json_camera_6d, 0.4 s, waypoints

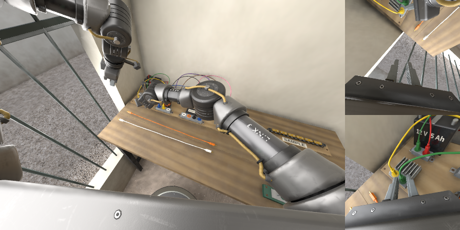R -190 -95 751, -34 -9 94, 89 -36 29, 21. L -281 -161 546, -46 34 82, -4 91 -40, 21. Base. Camera 578, 0 -63 -78
{"right": {"position": [-0.190, -0.095, 0.751], "rotation": [-0.308, -0.930, -0.203, 0.888, -0.357, 0.291], "gripper": 0.021}, "left": {"position": [-0.281, -0.161, 0.546], "rotation": [0.888, 0.221, 0.404, -0.045, 0.914, -0.402], "gripper": 0.021}, "base": [0.000, 0.000, 0.000]}

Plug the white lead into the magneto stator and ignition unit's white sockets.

{"right": {"position": [-0.183, -0.093, 0.739], "rotation": [-0.308, -0.929, -0.202, 0.888, -0.358, 0.290], "gripper": 0.021}, "left": {"position": [-0.284, -0.158, 0.545], "rotation": [0.881, 0.249, 0.402, -0.066, 0.906, -0.418], "gripper": 0.021}, "base": [0.000, 0.000, 0.000]}
